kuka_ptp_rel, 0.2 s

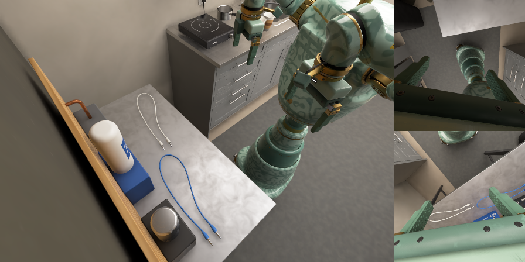R joints 126 20 -99 94 -95 112 -145, 406 -58 458, 0 0 -100, 0 100 0, 110. L joints 133 53 -103 106 164 -128 99, 387 267 478, 0 0 -100, 0 -100 0, 110. Torso joints 451. Base. Camera 766 529 869, -19 -57 -80, -96 29 2

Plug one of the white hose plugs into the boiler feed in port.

R: PTP_REL {A1 0.16, A2 0.13, A3 0.17, A4 0.38, A5 0.08, A6 0.05, A7 0.28}
L: PTP_REL {A1 0.17, A2 0.08, A3 -0.01, A4 0.24, A5 0.09, A6 0.01, A7 0.16}
SET_base({forward 11.1, left 6.7, turn_left 0.86})
